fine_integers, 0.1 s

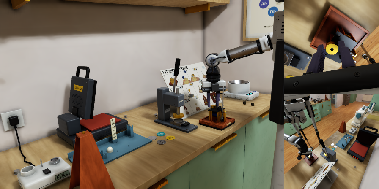R 717 -25 100, -1 0 -100, -31 -95 0, 29. Camera -248 562 446, 95 -22 -24, -24 -97 -7
71680,-2497,10042,-31011,4886,108,2938

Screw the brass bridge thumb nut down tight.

71702,-2360,10042,-31300,-2625,113,2938
